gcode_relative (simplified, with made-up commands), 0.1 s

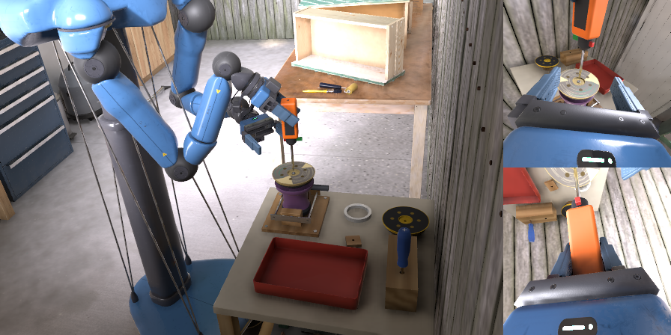R 488 40 1135, 68 28 -68, -38 92 0, 46. L 403 62 1023, 85 -50 -17, -51 -86 0, 94. Base. Camera 1063 -1038 1720, -48 71 -51, 86 50 -11

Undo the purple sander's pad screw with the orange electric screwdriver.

T1 G91 G1 X-0.3 Y0.2 Z-0.9 A0.0 B0.0 C0.0 S36.4
T2 G91 G1 X-0.8 Y-0.5 Z0.0 A0.0 B-0.1 C0.6 S94.0
